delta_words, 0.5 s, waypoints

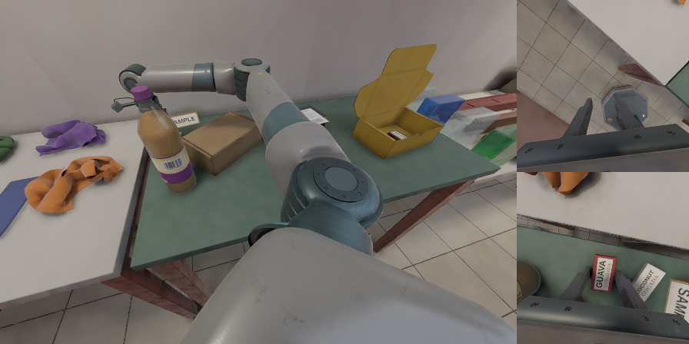R -354 454 564, 0 100 0, -32 1 95, 61. L -449 310 -76, 0 100 -1, 46 1 89, 49. Base. Head -63 46. Camera 468, 0 72 70, 100 0 0

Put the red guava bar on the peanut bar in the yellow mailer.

R right 0 tipaway 0 close 6 B500500500
